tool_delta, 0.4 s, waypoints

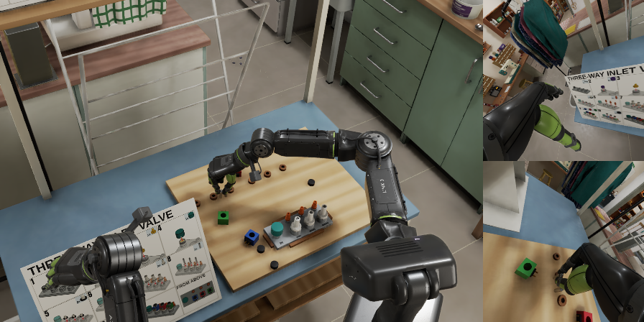R -22 1213 1009, -6 100 0, -100 -6 0, 0, tips 15 33 125, 17 52 126, 7 44 65, -10 41 58, -22 41 53. L -259 917 521, 0 100 0, 91 0 -42, 96, tips 15 12 123, 21 -106 124, 4 -106 125, -13 -107 122, -28 -104 102. Base. Camera 1287, 3 73 68, 100 -3 0

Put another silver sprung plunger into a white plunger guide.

R526427463501500493500t501510497i500497498m500500499r500500500l500501499 L500501500500500500500 B500500500
